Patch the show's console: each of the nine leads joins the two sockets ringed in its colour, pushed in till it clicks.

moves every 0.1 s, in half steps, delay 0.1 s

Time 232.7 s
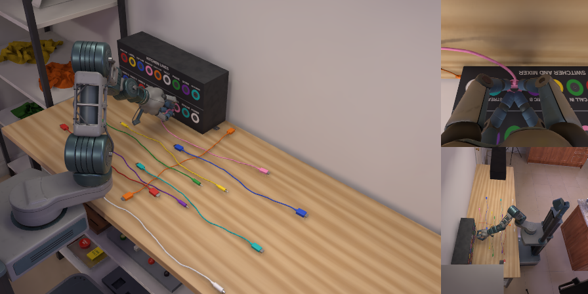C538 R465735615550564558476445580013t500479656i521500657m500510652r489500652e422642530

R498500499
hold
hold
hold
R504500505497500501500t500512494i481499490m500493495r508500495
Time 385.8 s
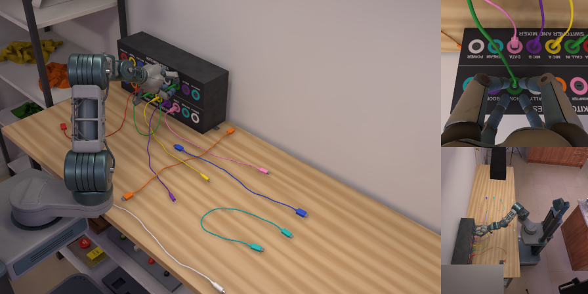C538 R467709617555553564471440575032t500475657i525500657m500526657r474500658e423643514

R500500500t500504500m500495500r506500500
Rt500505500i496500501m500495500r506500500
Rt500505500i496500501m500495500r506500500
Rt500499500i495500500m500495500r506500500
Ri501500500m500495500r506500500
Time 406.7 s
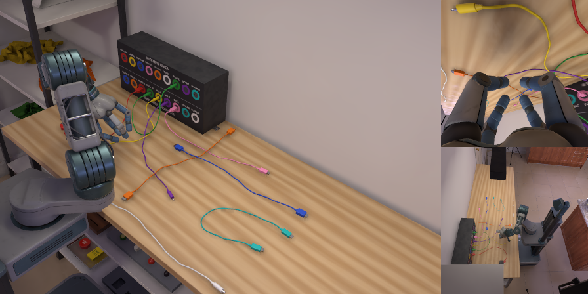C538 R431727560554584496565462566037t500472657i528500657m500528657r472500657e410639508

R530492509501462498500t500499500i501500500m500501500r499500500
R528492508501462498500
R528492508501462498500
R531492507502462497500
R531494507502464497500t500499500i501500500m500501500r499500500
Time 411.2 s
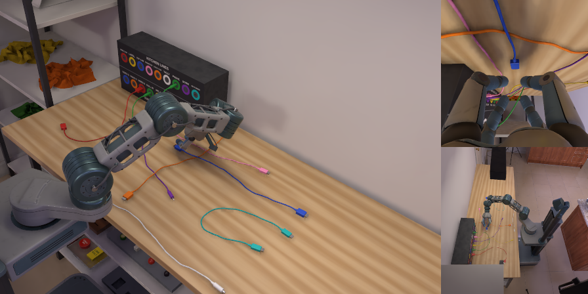C538 R480736574447570548416449481041t500470657i530500657m500530657r470500657e477667501

R497552501506494509500
R498540499
R500524500
R500510500
R500504500
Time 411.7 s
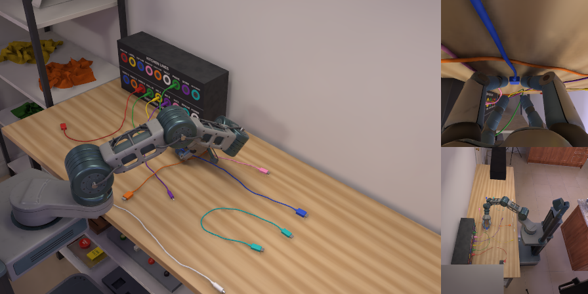C538 R480746574440563549421445474041t500470657i530500657m500530657r470500657e482678504

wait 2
R500504500i501500501
Rt500505501i496500501m500494500r506500500
R500506500t500511501i489500501m500488500r512500500
R499506502t500511500i489500500m500488500r512500500
R499506502t500502499i498500499m500494500r506500500
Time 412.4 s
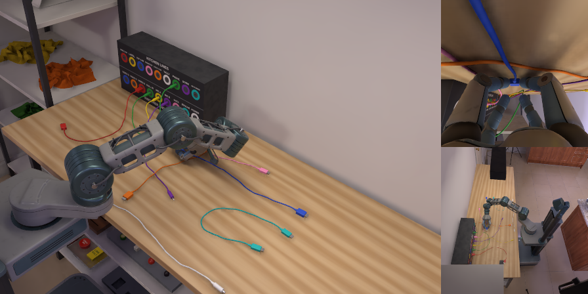C538 R480747574440563549421445474031t500475658i525500658m500525658r475500658e482678504

R498508503t500509494i487500493m500492495r508500495
R498510503t500517490i476500486m500483488r517500488
Rt500522488i469500481m500477483r524500483
Ri470500482m500483488r517500488
R499506502m500486491r514500491
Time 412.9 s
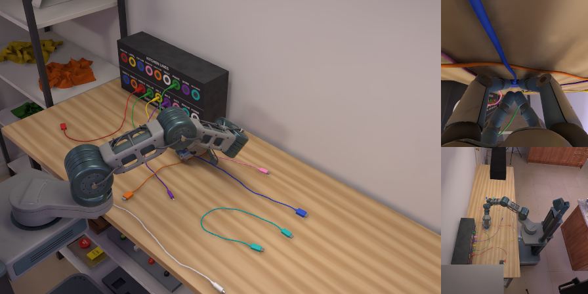C538 R480748574440563549421445474013t500477657i523500657m500509651r491500651e482679504

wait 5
R499498502
R499488502
R499472502t500518491i473500485m500490494r511500493
R500456500t500512495i482500492m500498499r503500499
R496440500502502501500t500509496i486500494m500502501r498500501
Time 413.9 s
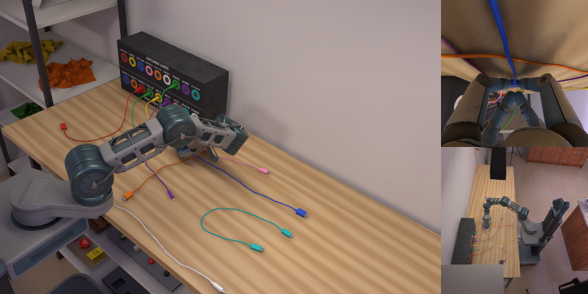C538 R480744574440563549421445474013t500477657i524500657m500510651r491500651e482677504

R492428498500504500500e483446494
R483418494500510500500
R473412495500516500500r501500499
R464406490500522500500
R458404488500526500500
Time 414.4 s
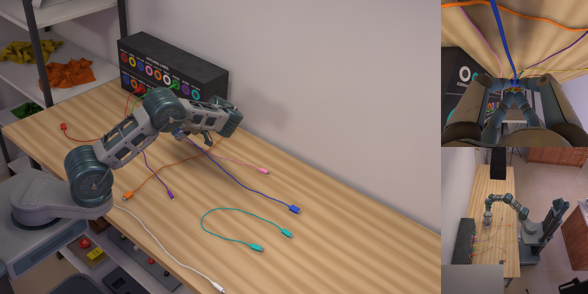C538 R476726574444563554419445480017t500476657i525500657m500512652r488500652e475661499

R455402489502528501500
R455402489502528501500t500512495i482500491m500496498r504500498
R456402487500528500500t500514494i478500489m500493496r507500496
R453402488500528500500t500516493i476500487m500491495r510500495
R451402491500526500500t500518491i473500485m500489493r511500493
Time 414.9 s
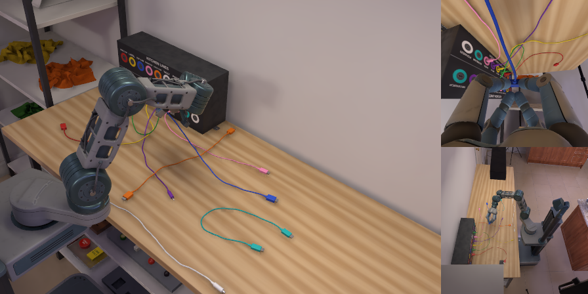C538 R464697571462563567416445504015t500477657i524500657m500511651r490500651e452639484

R451404496500526500500t500519490i470500483m500487492r513500492
R447406505500524500500t500520490i469500482m500486491r514500491
R443408512500524500500
R440412522500522500500
R436418529500520500500
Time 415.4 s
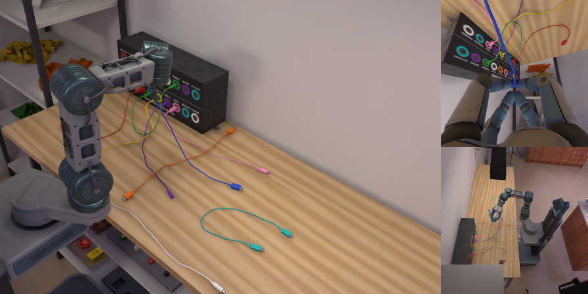C538 R451672572479563575419445523013t500477657i524500657m500509651r491500651e428632472

R434420535500518500500
R432424538502518501500
R429434543502522501500e483510497
R423446549500524500500t500514493i476500487m500493496r507500496
R424468552500524500500t500511495i480500490m500497498r503500498
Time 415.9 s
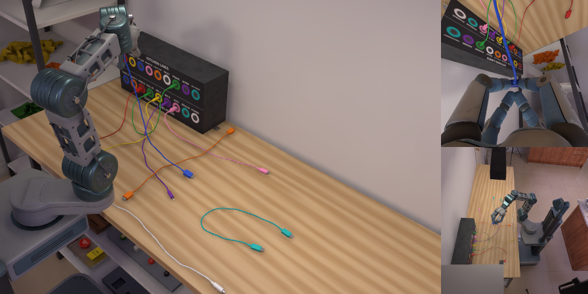C538 R433652583493563577426445538013t500477657i524500657m500510651r491500651e419633470

R430492553501522498500t500514494i477500488m500494497r506500497
R434510554501522498500t500517492i473500485m500490494r510500494
R436524555500524500500t500519490i470500482m500487491r513500491
R436538559498524499500t500520490i469500482m500486491r514500491
R443554563499524497500r514500491
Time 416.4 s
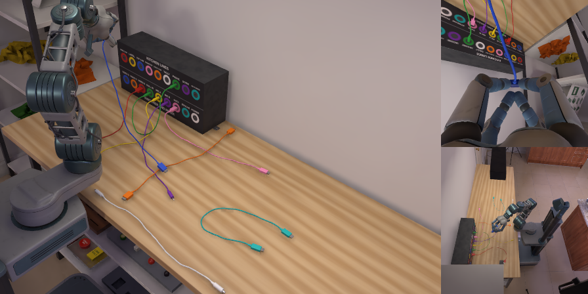C538 R415652597508563577436444552013t500477657i524500657m500510651r491500651e410639479

R451568564500524496500
R463580564500520496500
R471586562499518497500
R478590559501516498500
R478592559501516498500
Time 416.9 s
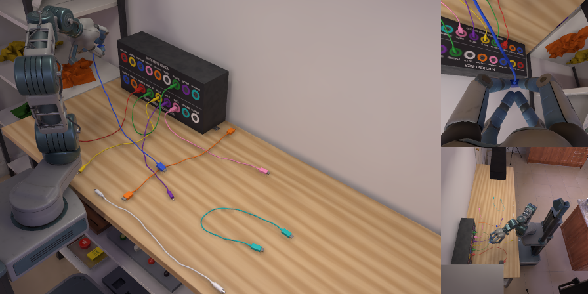C538 R405669612521563575445445562013t500477657i524500657m500509651r491500651e398636494

R478594559501516498500
R478594559501516498500
R476592558501514498500
R478592559501514498500
R478594559500514500500
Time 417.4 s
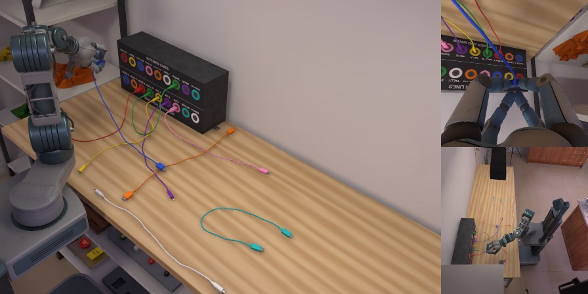C538 R399692628532562572454444569013t500477657i524500657m500509651r491500651e388632515

R481594558498516499500
R486592562499516497500i469501481
R494592564501518498500
R506590567500520500500
R518584567497520501500
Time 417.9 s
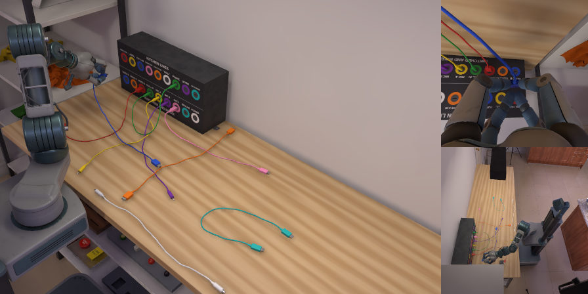C538 R394718646545562565467444576013t500477657i524500657m500509651r491500651e374638544

R529572567497518501500
R537558562499514502500
R541540556500508500500
R542526547
R534516533500500500500
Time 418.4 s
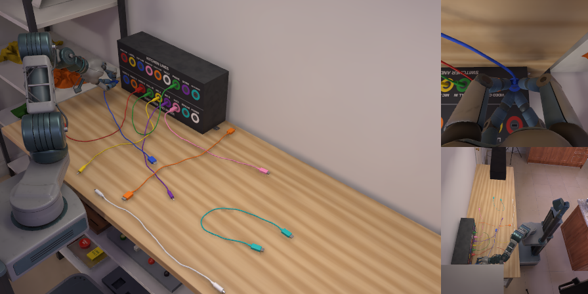C538 R402732662552563558478445580013t500477657i524500657m500509651r491500651e370653565

R524508522
R512504512t500516492i472501484m500490494r510500494
Rt500510496i481501490m500498499r502500499
Rt500508498i484501493m500502501r498500501
Rt500508497i484501492
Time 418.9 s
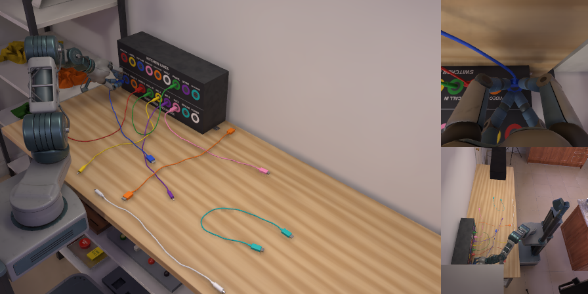C538 R406734666552563558478445580015t500477657i524500657m500511651r490500651e372658569

Ri484501493
Rt500510496i484501493m500499500
hold
hold
R505500503498500499500t500511495i482501491m500496498r504500498
R507500507499502497500t500515493i477501488m500492495r508500495
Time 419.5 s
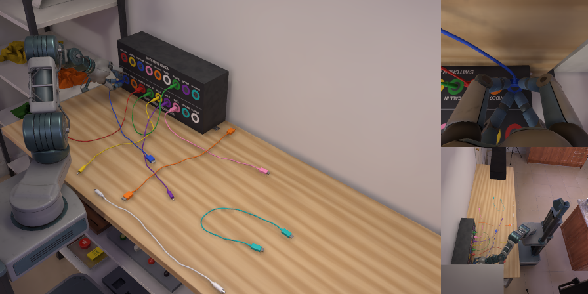C538 R406734666552563558477445580017t500476658i524500657m500512652r488500652e372657569

R509500508i476501487m500491495r509500495
R505500508i476501487
R506500506i476501487
R506500506i476501487
R504500505i476501488
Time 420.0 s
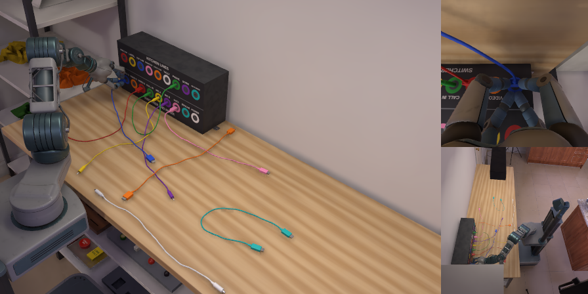C538 R408734668553562557478445581015t500476657i524500657m500510651r490500651e373659571

R506500506t500517492i474501486m500491494r509500494
R507502507502500501500t500520490i470501482m500486491r514500491
R507502507t500523488i465501478m500482488r518500488
R509500508499500497500t500525486i462501474m500479485r521500485
R508502510496500495500t500528483i458501470m500476481r524500481
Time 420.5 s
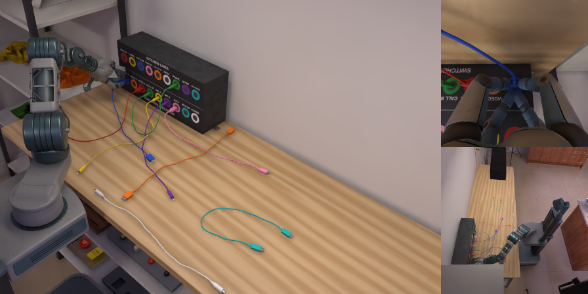C538 R408734669553563557478445581013t500477657i523500657m500509651r491500651e373660571

R510502511t500531481i455501465m500473477r527500477
R513502510502500501500t500530482r527500478
Rm500473478
R511502509504500500500i456501466
hold
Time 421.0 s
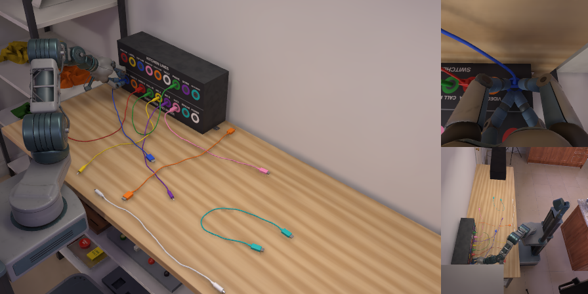C538 R409735669553564556477447582012t500477657i523500656m500509650r492500650e373661572

hold
R509500505514500492500
R504498500527498483500
R499500497530498478500
R499498497528500477500
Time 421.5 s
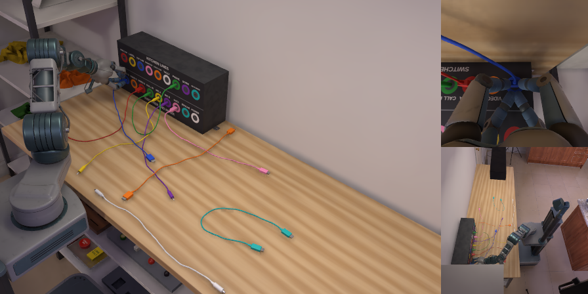C538 R409735670555558560475443578012t500478657i523500656m500509650r492500650e372661572

R499498497526500476500
R501498498525500478500
R504498505
R508498510504500498500
R512496515
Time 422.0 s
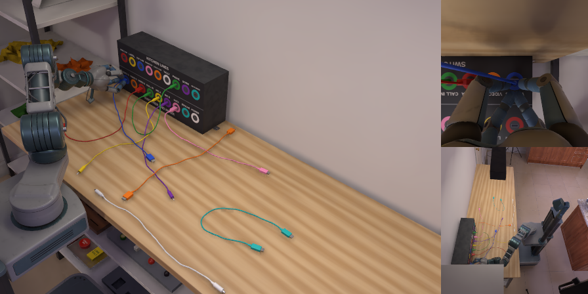C538 R408735669563533571463433564012t500478657i523500656m500509650r492500650e365668575

R516498517
R516500519t500531480i456500467
R518500520
R517500522
R520500521
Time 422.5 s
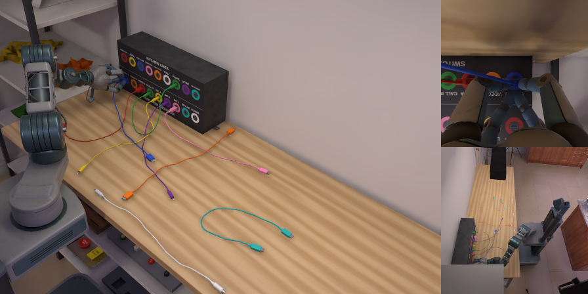C538 R409734669562534570463434565012t500478656i523500656m500509650r492500650e366668575

hold
hold
R512500515503500499500
R507500507
R503500502503500499500
R499500497
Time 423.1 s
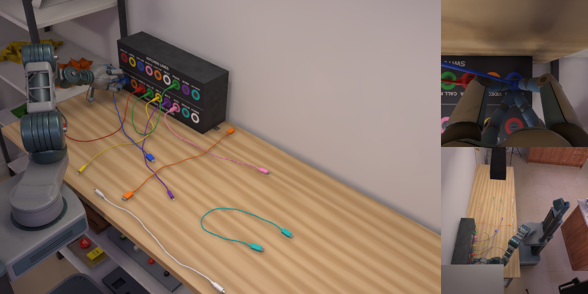C538 R409734669562535570463434566012t500478656i523500656m500509650r492500650e366667574

R500500496
R498500496500500500500
hold
R498498496
hold
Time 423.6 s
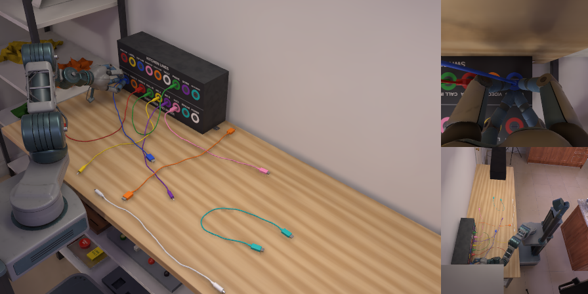C538 R409734669562535570463434565012t500478656i523500656m500509650r492500650e366667574

hold
R498498496t500516492i475500487m500485490r514500490
R501498498t500499500i499500500m500499500r500500499
Rt500498500i502500500m500502500r498500500
R502500501t500497500i503500500m500504500r497500500
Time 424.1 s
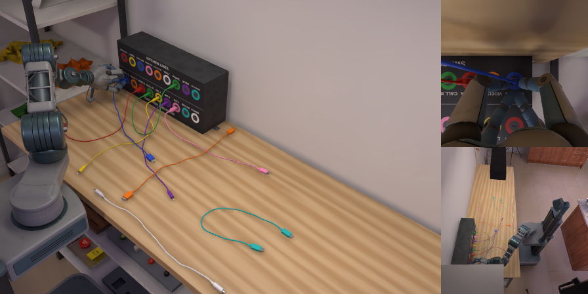C538 R408734669562534571463434565016t500475656i525500657m500510651r490500651e366667574

Rt500494500i505500499m500511502r490500502
Rt500493500i507500500m500514504r486500504
Rt500494501i507500500m500514505r485500505
Rt500499501i502500501m500510504r489500504
Rm500507502r493500502
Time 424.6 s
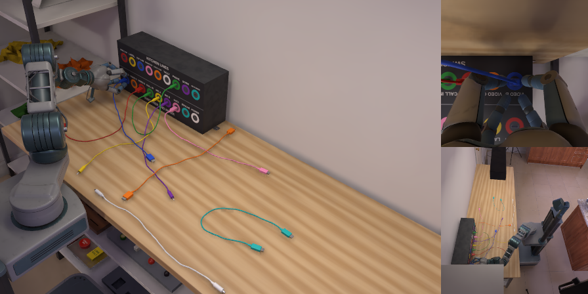C538 R409734669562535570463434565039t500467657i533500657m500526656r474500655e366667574

R500500500i498500500m500504501r496500501
Rr497500501
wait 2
R496496495m500501500
R491490488
R485484482495500504500
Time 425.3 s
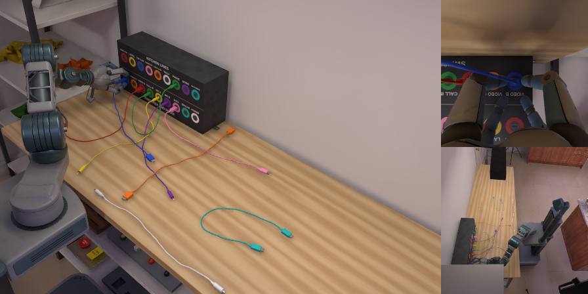C538 R409734669562535570463434565043t500468657i532500657m500531657r469500657e366666574

R482478480488502509500
R481472477481502516500
R482468472476500520500
R488464458475500522500
R495462443475502522500
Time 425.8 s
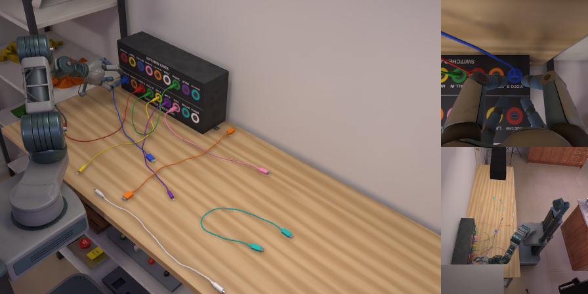C538 R403728663558549565470439573044t500469657i532500657m500531657r469500657e367655567

R508464425480502518500
R521470412485502512500t500501500
R533474403491502506500r501500500
R537474401495504504500
R537476401495504504500
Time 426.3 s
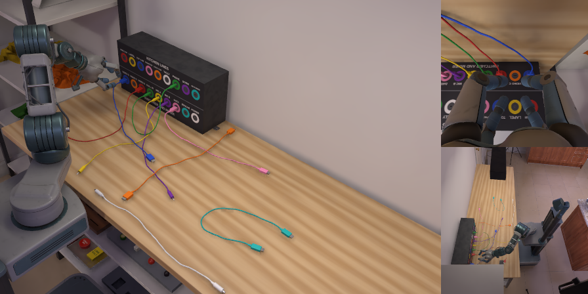C538 R406720642551566556479447582043t500469657i532500657m500531657r469500657e376640548

R538476399
R542478401496504502500i499500500m500499500
R548480403496504502500
R556484408496502502500
R568488415496502502500
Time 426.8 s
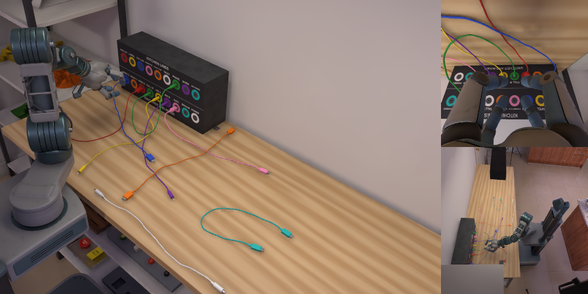C538 R416714616550568553482448584042t500469657i531500657m500531657r469500657e385632523

R579494424
R585500435497502501500
R575502450e565504451
R561502462499502502500e588500467
R556504466e583498471
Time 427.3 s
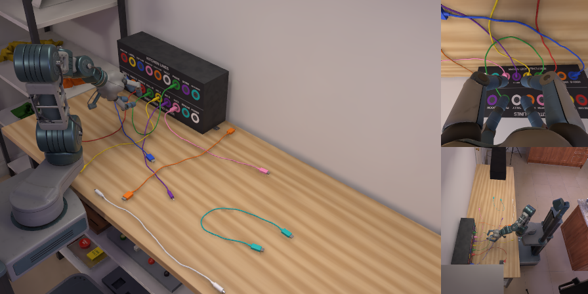C538 R434713597550570552483450585042t500469657i531500657m500531657r469500657e398633503

R562502460499500502500e567500464
R576504453e557500453
R589504447499500502500e548500448
R594504443498500503500e542498446
R591504443e539496449
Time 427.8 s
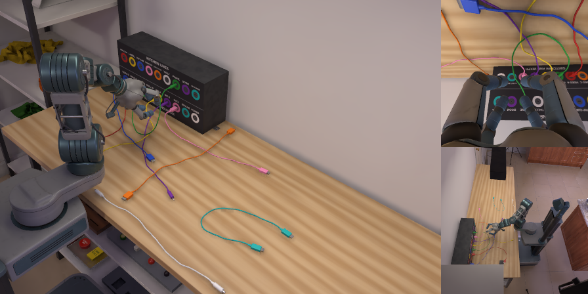C538 R453714585549571551484450585042t500469657i531500657m500531657r469500657e415633492

R592504441e534496453
R594504443499500502500e528496458
R594504443e525496464
R596506451497500501500e523498481
R601508468
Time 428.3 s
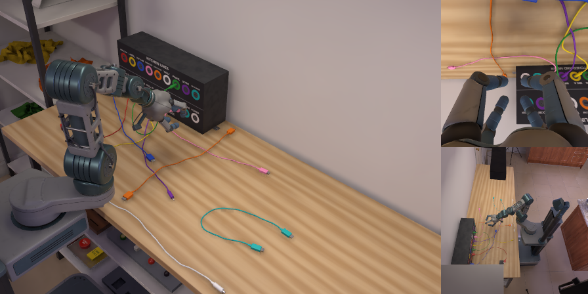C538 R477715570548573550485451586042t500469657i531500657m500531657r469500657e424632480

R599514502499500502500
R590518536499498502500
R582520562
R571522576500498500500
R565522585
